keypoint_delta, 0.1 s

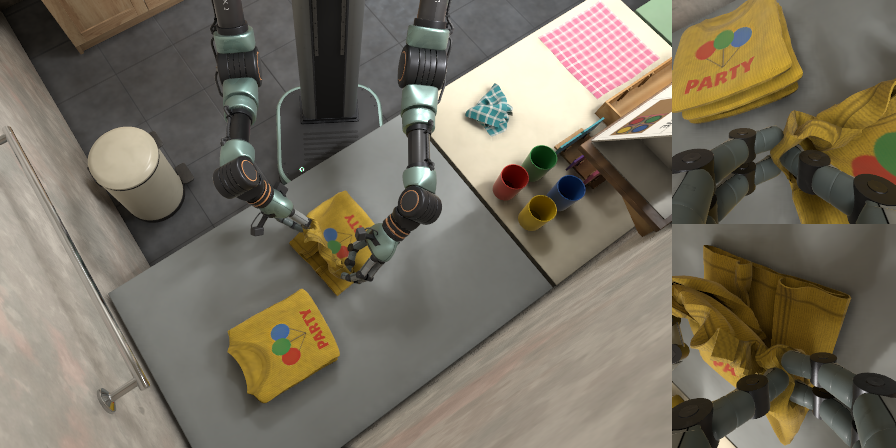R -66 1120 389, 55 82 -14, -71 55 44, 0, tips 0 -5 141, 12 6 144, -12 8 145. L 38 1121 275, -62 63 -46, -29 35 89, 0, tips 0 5 142, 12 -8 145, -12 -8 145. Base. Camera 1197, 1 94 33, 100 -1 0

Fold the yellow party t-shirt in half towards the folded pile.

R500503500497503497498502498t500515492i500486493m500486493 L496500495502505506506510505t500484490i500516492m500516492
